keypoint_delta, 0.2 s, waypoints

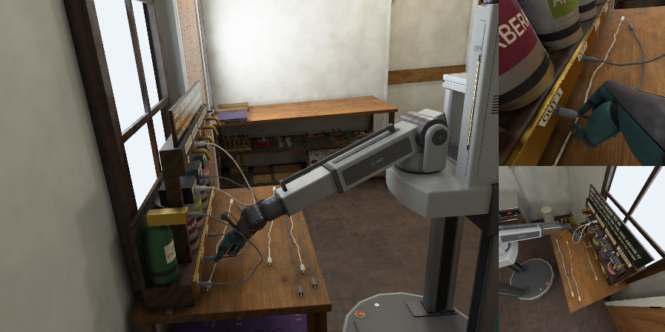R -177 753 1127, -62 71 -32, -8 34 94, 4, tips 15 31 122, 15 65 123, 6 36 86, -8 32 78, -18 33 70. Base. Camera 798, -3 34 94, 100 8 0

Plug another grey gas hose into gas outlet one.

R500500500500501504500498496t500504500i500495499m500500500r500500500l501500500 B500500500
